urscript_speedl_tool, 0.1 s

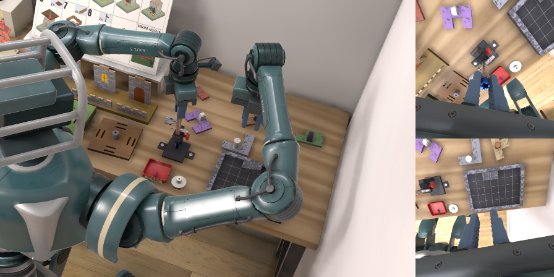R 205 997 909, 0 100 1, 97 0 -22, 20. L 38 1071 1003, 0 100 -1, 23 -1 -97, 14. Base. Camera 1234, 8 76 65, 99 -10 0

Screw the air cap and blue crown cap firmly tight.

speedl(in_tool([0.000, 0.000, 0.000, 0.00, 0.00, 0.00]), a=5) # right
rq_move(209) # right
speedl(in_tool([0.000, 0.000, 0.000, -0.01, 0.01, -1.06]), a=5) # left
rq_move(187) # left
set_base([0.000, 0.000, 0.00])
